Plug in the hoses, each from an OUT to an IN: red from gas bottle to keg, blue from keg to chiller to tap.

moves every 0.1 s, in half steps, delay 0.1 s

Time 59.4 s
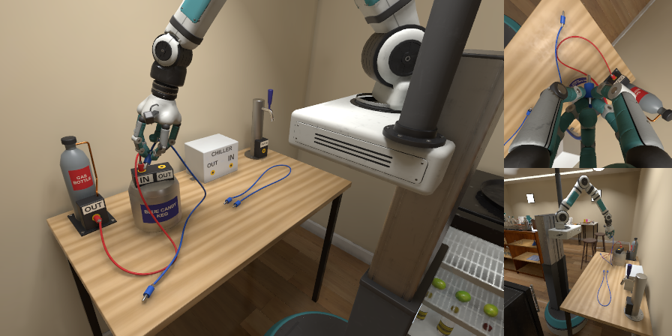C526 R438573416472596496439486578020t500480647i520495646m509509645r513483593l493498644e525438413

R493498553539476503500
R498498553536478503500
R501498550533478504500
R502498548533478504500
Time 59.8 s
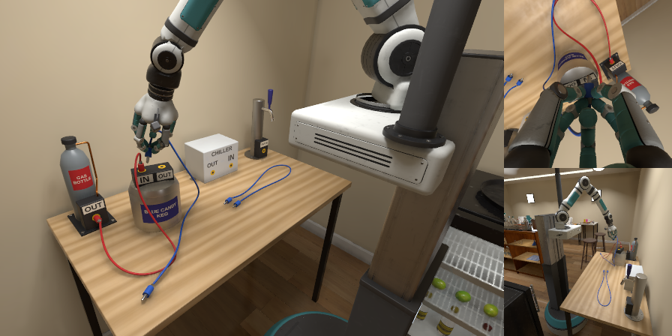C526 R435573427469594516428465560020t500480647i520495646m509509645r513483593l493498644e523439412

R501498547534480502500
R501498547534480502500
R499498548533480504500
R499502548533480504500
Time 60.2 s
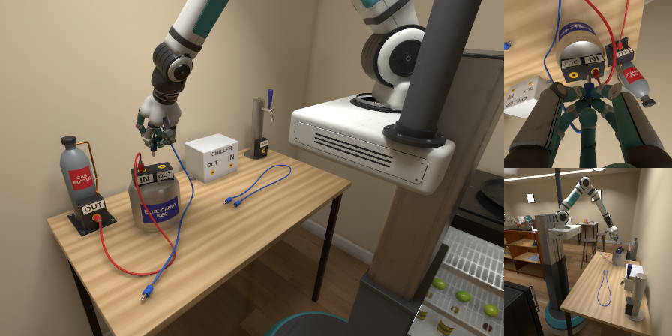C526 R434573438463587533421452538020t500480647i520495646m509509645r513483593l493498644e522440413

R501514540533478504500
R503530528533478504500
R501540514529482503500
R499542504523486503500
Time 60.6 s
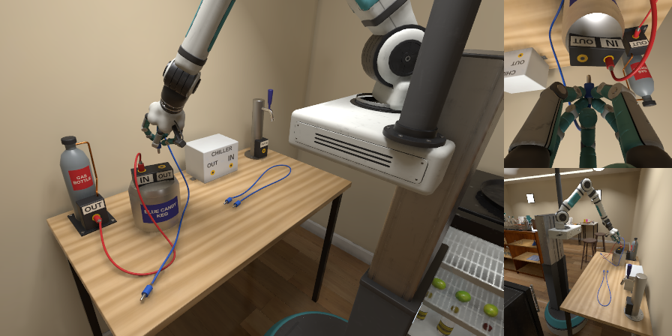C526 R434577447456577546418445513020t500480647i520495646m509509645r513483593l493498644e518443413

R503528500516492503500
R504510501506496502500
hold
hold
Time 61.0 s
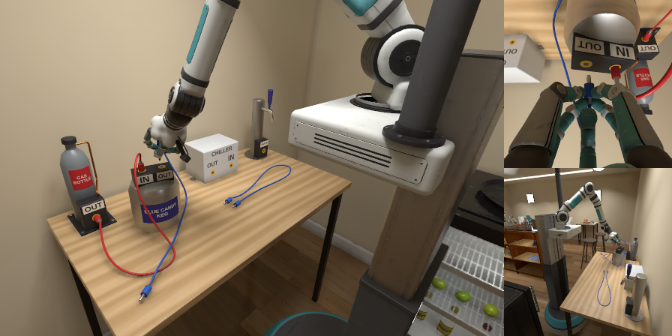C526 R433583448451571551418443501020t500480647i520495646m509509645r513483593l493498644e513449413

hold
hold
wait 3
R504504501
R506510502499500502500
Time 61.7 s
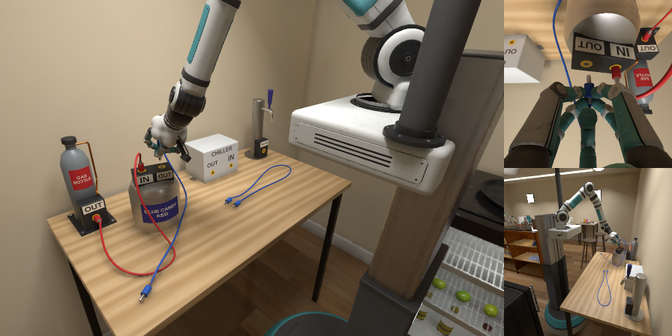C526 R433583448451571551418443501020t500480647i520495646m509509645r513483593l493498644e513449413

R507516503499500504500
R508520506498500506500
R506520505
R506520502
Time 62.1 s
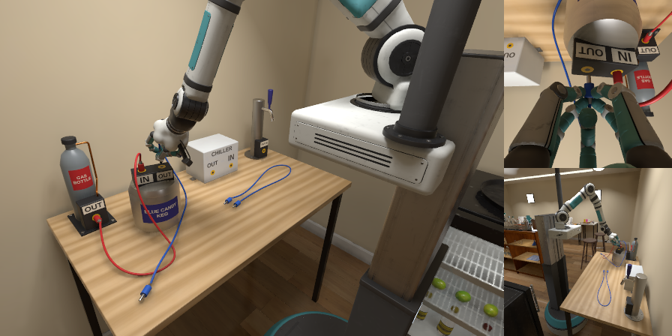C526 R434587449449570550419441501020t500480647i520495646m509509645r513483593l493498644e511451414

R503516500
R503510500
hold
hold
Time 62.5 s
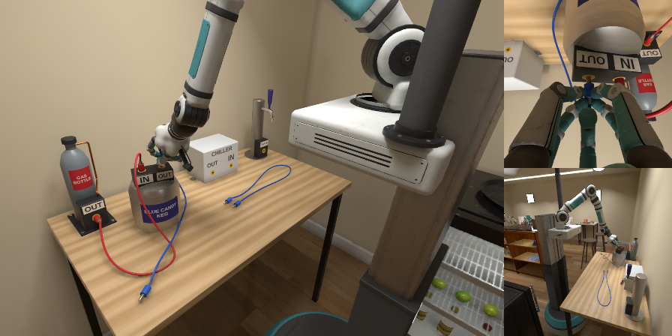C526 R434590449449570550420441501020t500480647i519495646m509509645r513483593l493498644e509454414

R503500500
hold
hold
R503508500
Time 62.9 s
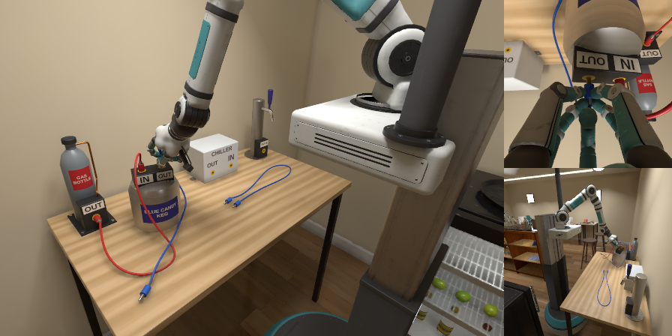C526 R434591449449570550420440501020t500480647i519495646m509510645r513483593l493498644e509454414

R503516500
R504520498
R507522498i502498502
R504522498i504496503
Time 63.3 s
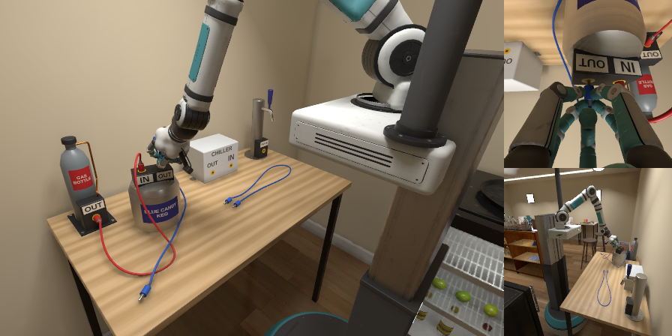C526 R434593449449570550420440501021t500480647i517496645m508512645r513483593l492500644e508456414

R508526496l515501491
R508530496i501499501m494489494l516499491
R508532496i499501499m495488494l516499491
R511532496
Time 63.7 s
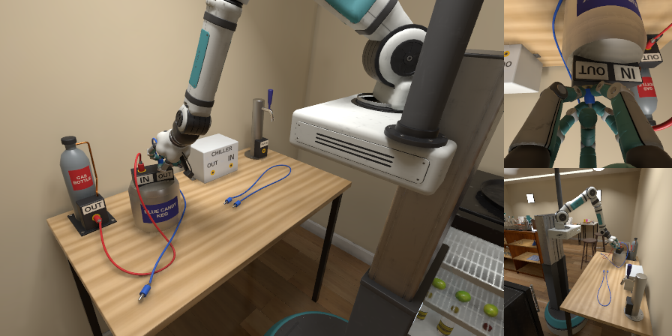C526 R435595448448569551420439501023t500480647i521492648m505516645r513483593l489504644e506458414

R511532496
R512528494
R512524494
R507514501
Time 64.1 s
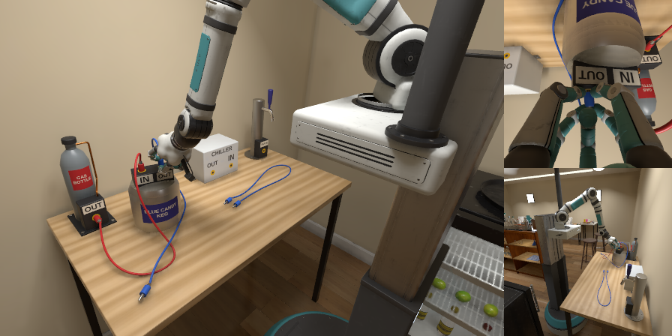C526 R436596447447568551421438501024t500481646i519494647m503520646r513483593l485509644e505459413

R502500507
R497490510t500499500
R496484512l518497491
R498488509m492490494l515502491
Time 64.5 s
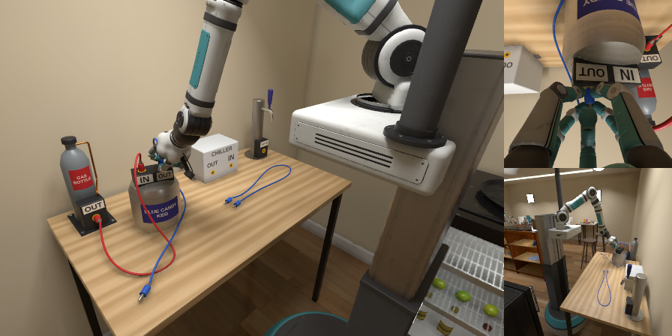C526 R435595448448569551420440501022t500480647i519494647m506515646r513483593l489504644e507457414

Rm490494494l512506492
R503496500
hold
hold
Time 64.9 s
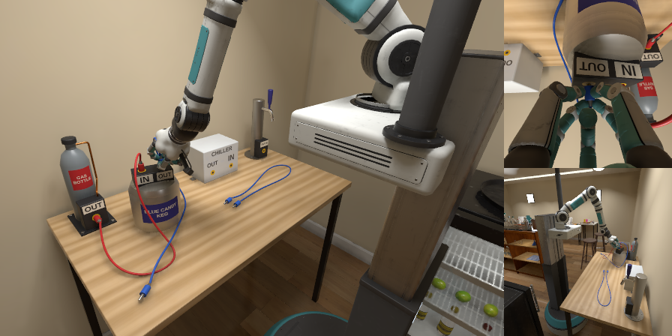C526 R434593449449570550420441501021t500480646i519494647m508512646r513483593l492501644e507456414

R504506498
R508514496
R509520495
R508526496
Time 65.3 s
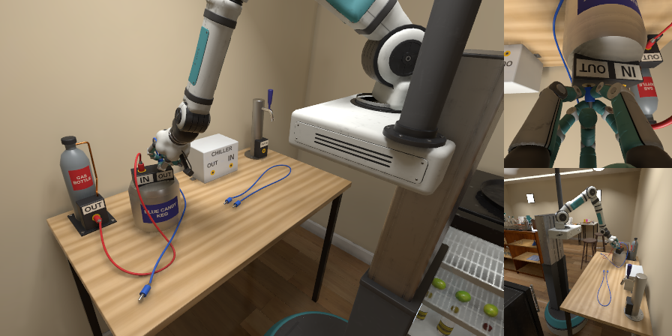C526 R435594449449570550420440501023t500480646i519494647m507515646r513483593l490504644e507457414

R508530496
R508534496
R506532499
hold
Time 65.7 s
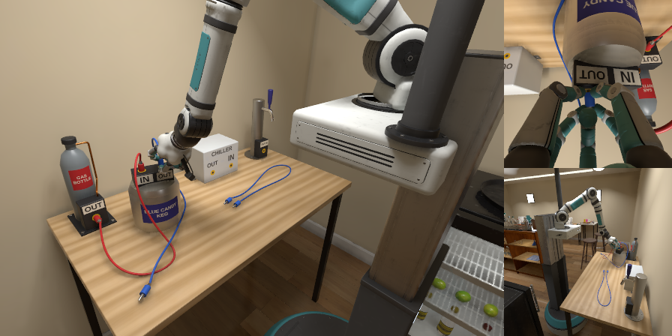C526 R435596448448568551421439501026t500480646i519494646m502522646r513483593l485511644e505459413

Ri502499501
Ri503498501
hold
R503526503
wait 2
R511528499
R518532499
